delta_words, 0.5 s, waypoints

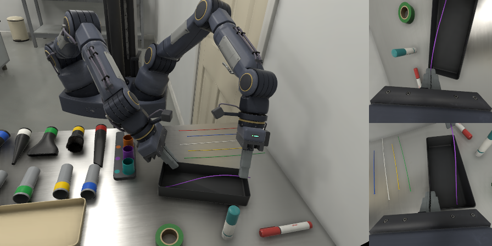R 3 493 523, 63 78 -5, -8 0 -100, 2. L 181 436 442, -5 91 -42, 9 42 90, 1. Camera 528, 4 56 83, 100 -7 0

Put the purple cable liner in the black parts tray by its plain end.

R right 0 close 2 L left 2 down 24 ccw 4 open 3
